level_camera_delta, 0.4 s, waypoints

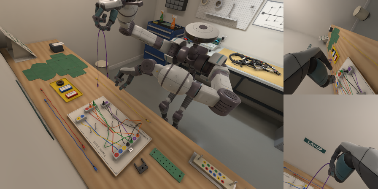R -176 213 683, -28 91 -30, -62 -41 -66, 0, tips 25 57 133, 28 72 135, 9 56 79. L -93 546 672, -48 80 -37, 72 12 -68, 10, tips 21 -36 153, 23 -79 155, 8 -54 93. Base. Camera 777, 7 67 74, 99 -11 0

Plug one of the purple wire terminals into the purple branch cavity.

R497500496499500501500t503520486i503481488m500500500 L455499552500500501501t500500500i500500500m500500499 B500500500
